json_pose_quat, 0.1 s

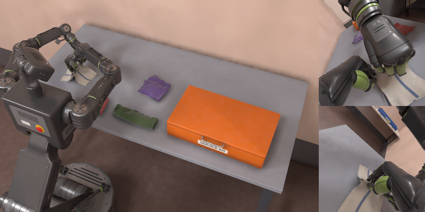R 480 174 70, 5 1 -100, -2 100 1, 0, tips 14 36 125, 23 51 126, 5 52 126, -13 48 122, -27 49 110. L 567 171 69, -14 -3 -99, -2 100 -2, 0, tips 15 -34 123, 22 -49 125, 4 -43 123, -13 -47 122, -28 -49 109. Base. Camera -788 -1031 1562, 60 30 -74, 42 -91 -2
{"right": {"position": [0.480, 0.174, 0.070], "rotation": [0.025, -0.011, 1.000, 0.003], "gripper": 0.000, "thumb": [0.014, 0.036, 0.125], "index": [0.023, 0.051, 0.126], "middle": [0.005, 0.052, 0.126], "ring": [-0.013, 0.048, 0.122], "little": [-0.027, 0.049, 0.110]}, "left": {"position": [0.567, 0.171, 0.069], "rotation": [0.072, 0.008, -0.997, 0.012], "gripper": 0.000, "thumb": [0.015, -0.034, 0.123], "index": [0.022, -0.049, 0.125], "middle": [0.004, -0.043, 0.123], "ring": [-0.013, -0.047, 0.122], "little": [-0.028, -0.049, 0.109]}, "base": [0.000, 0.000, 0.000]}

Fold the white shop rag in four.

{"right": {"position": [0.479, 0.175, 0.075], "thumb": [0.017, 0.058, 0.118], "index": [0.020, 0.039, 0.121], "middle": [0.005, 0.046, 0.123], "ring": [-0.012, 0.046, 0.121], "little": [-0.028, 0.050, 0.109]}, "left": {"position": [0.567, 0.172, 0.073], "thumb": [0.016, -0.046, 0.119], "index": [0.020, -0.039, 0.121], "middle": [0.004, -0.042, 0.123], "little": [-0.028, -0.050, 0.109]}}
